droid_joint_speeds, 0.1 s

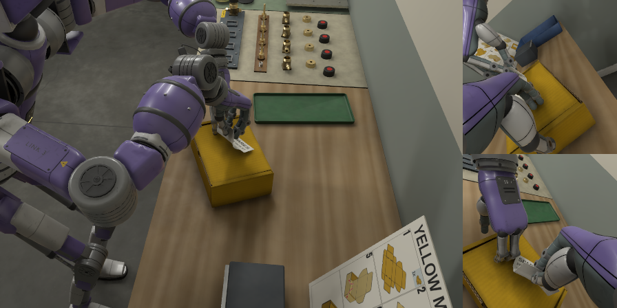R joints 110 31 -73 104 67 -76 29, 532 -5 152, -4 -8 -100, 74 67 -8, 0, tips 15 39 124, 23 49 125, 4 51 126, -13 47 122. L joints 119 54 -99 108 106 -42 -31, 490 92 90, 3 -9 -100, -26 96 -9, 59, tips 15 -10 124, 24 -84 125, 6 -83 125, -10 -40 66. Torso joints 369. Base. Camera 589 -738 813, -5 70 -71, 100 8 1

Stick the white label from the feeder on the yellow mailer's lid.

[0.08, -0.10, 0.04, -0.13, 0.07, -0.06, -0.05, 1.00, 0.000, 0.000, 0.000, 0.000, 0.000, 0.000, 0.000, 0.000, 0.000, 0.000, 0.000, 0.000, 0.00, 0.00, 0.00, 0.00, 0.00, 0.00, 0.00, 0.31, 0.000, 0.000, 0.000, 0.000, 0.000, 0.000, 0.000, 0.000, 0.000, 0.000, 0.000, 0.000, 0.000, 0.000, 0.000, 0.00]
